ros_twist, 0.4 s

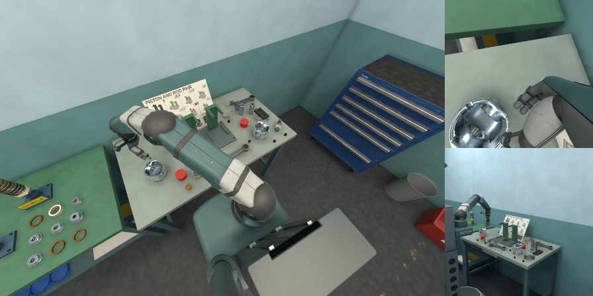R 548 337 127, -49 -36 -80, 64 47 -60, 44, tips 15 17 124, 21 76 125, 4 77 125. Base. Head -26 57. Camera 3 142 839, 49 -24 -84, -44 -90 0

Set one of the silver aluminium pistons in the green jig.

twist: {linear: {x: -0.032, y: 0.022, z: 0.005}, angular: {x: 0.00, y: 0.00, z: 0.00}}
gripper: {position: 0.044}
thumb: {thumb_x: 0.000, thumb_y: 0.000, thumb_z: 0.000}
index: {index_x: 0.000, index_y: 0.000, index_z: 0.000}
middle: {middle_x: 0.000, middle_y: 0.000, middle_z: 0.000}
cmd_vel: {linear: {x: 0.000, y: 0.000}, angular: {z: 0.000}}
head: {pan: 0.00, tilt: 0.00}
